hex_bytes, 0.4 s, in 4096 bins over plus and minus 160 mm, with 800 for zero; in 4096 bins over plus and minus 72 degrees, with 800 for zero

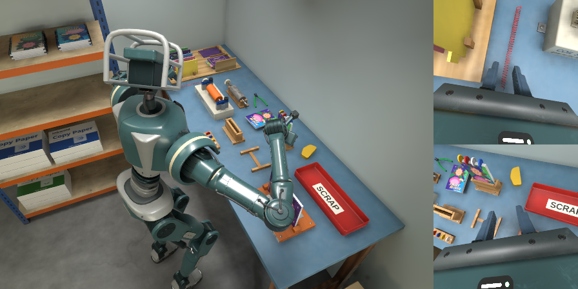R 282 841 873, 38 76 53, 81 1 -59, 41. L -232 1028 1587, 49 84 22, 40 0 -92, 29. Base. Camera 1898, 0 71 71, 100 0 0

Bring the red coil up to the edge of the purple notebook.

800800800800800800A1B7C57EE84C800800800BDA800800800
